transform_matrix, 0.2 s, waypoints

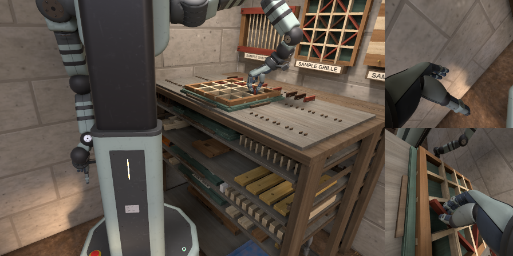R 177 -505 887, 4 3 -100, 26 97 4, 2, tips 14 30 104, 21 45 104, 6 45 105, -8 36 47. L 155 257 490, 7 3 -100, -90 -42 -8, 81, tips 13 10 103, 18 -89 104, 3 -89 105, -11 -90 102. Base. Camera -823 -126 1150, 91 -10 -40, -10 -99 3
right matrix: -0.965 0.259 0.037 0.177 0.260 0.965 0.030 -0.505 -0.028 0.038 -0.999 0.887; gripper: 0.002; thumb: 0.014 0.030 0.104; index: 0.021 0.045 0.104; middle: 0.006 0.045 0.105; ring: -0.008 0.036 0.047
left matrix: 0.421 -0.905 0.067 0.155 -0.907 -0.420 0.034 0.257 -0.002 -0.075 -0.997 0.490; gripper: 0.081; thumb: 0.013 0.010 0.103; index: 0.018 -0.089 0.104; middle: 0.003 -0.089 0.105; ring: -0.011 -0.090 0.102
base: 0.000 0.000 0.000

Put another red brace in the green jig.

right matrix: -0.967 0.256 0.017 0.176 0.256 0.966 0.035 -0.505 -0.008 0.038 -0.999 0.877; gripper: 0.000; thumb: 0.017 0.068 0.082; index: 0.016 0.028 0.096; middle: 0.004 0.025 0.092
left matrix: 0.421 -0.905 0.067 0.155 -0.907 -0.420 0.034 0.257 -0.003 -0.075 -0.997 0.490
